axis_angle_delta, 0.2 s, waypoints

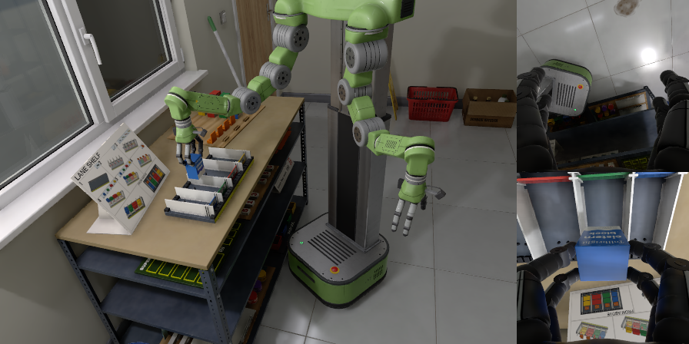R 629 -174 184, -1 0 -100, 83 56 -1, 52, tips 18 -34 146, 18 34 146, -18 34 146, -18 -34 146. L 213 528 89, 0 0 -100, 97 26 0, 126, tips 18 74 147, 18 -74 147, -18 -74 147, -18 74 147. Base. Camera 1091 1064 957, -43 -71 -56, -81 58 -10

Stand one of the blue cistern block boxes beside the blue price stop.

right position: 2.1 6.2 -0.1; rotation: 0.53 -0.63 0.57 0.6; gripper: 3.7; thumb: 0.0 1.5 -0.4; index: 0.0 -2.3 -0.6; middle: 0.0 -2.3 -0.6; ring: 0.0 2.3 -0.6
left position: 0.0 0.0 0.0
base: 0.0 0.0 0.0
